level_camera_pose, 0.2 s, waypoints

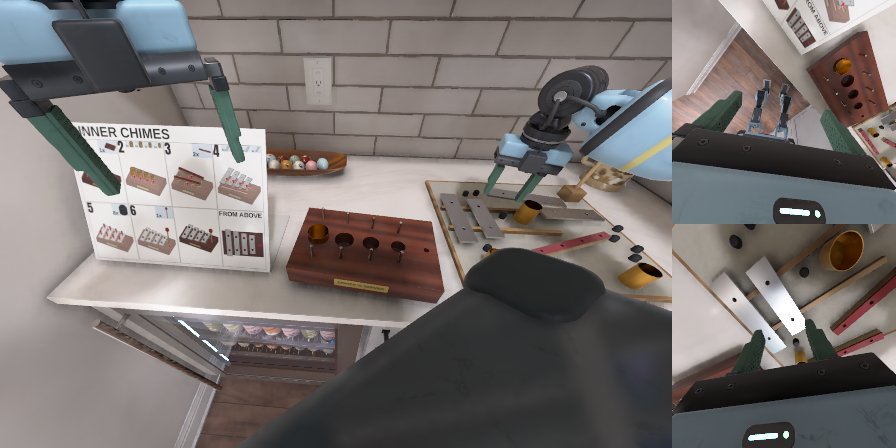R 392 316 423, -1 100 1, 91 1 -42, 56. L -166 121 211, 0 100 0, 86 0 51, 110. Base. Camera 439, 0 71 71, 100 0 0
R598579356499600501591501458056 L458530303500600500586500551110 B500500500

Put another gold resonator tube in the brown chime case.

R614580358500600501591501458056
